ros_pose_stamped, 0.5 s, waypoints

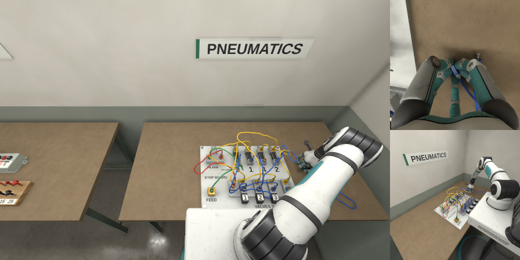R 494 -479 16, 9 9 -99, -70 -70 -13, 21, tips 0 -18 147, 12 -3 146, 11 14 146, -12 16 146, -13 -3 147. Base. Camera 19 185 933, 64 0 -77, 0 -100 0
pose: {position: {x: 0.4941, y: -0.4791, z: 0.0165}, orientation: {x: -0.922, y: 0.382, z: -0.023, w: 0.060}}
gripper: {position: 0.0213}
thumb: {thumb_x: 0.0000, thumb_y: -0.0183, thumb_z: 0.1474}
index: {index_x: 0.0120, index_y: -0.0031, index_z: 0.1464}
middle: {middle_x: 0.0106, middle_y: 0.0140, middle_z: 0.1459}
ring: {ring_x: -0.0116, ring_y: 0.0164, ring_z: 0.1461}
little: {little_x: -0.0128, little_y: -0.0034, little_z: 0.1469}
base: {forward: 0.0000, left: 0.0000, turn_left: 0.000}

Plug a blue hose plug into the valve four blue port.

pose: {position: {x: 0.4929, y: -0.4798, z: 0.0220}, orientation: {x: -0.922, y: 0.382, z: -0.021, w: 0.059}}
gripper: {position: 0.0038}
thumb: {thumb_x: 0.0000, thumb_y: -0.0064, thumb_z: 0.1423}
index: {index_x: 0.0006, index_y: 0.0001, index_z: 0.1398}
middle: {middle_x: 0.0036, middle_y: 0.0060, middle_z: 0.1399}
ring: {ring_x: -0.0050, ring_y: 0.0059, ring_z: 0.1404}
little: {little_x: 0.0003, little_y: -0.0003, little_z: 0.1395}
base: {forward: -0.0001, left: 0.0000, turn_left: 0.000}
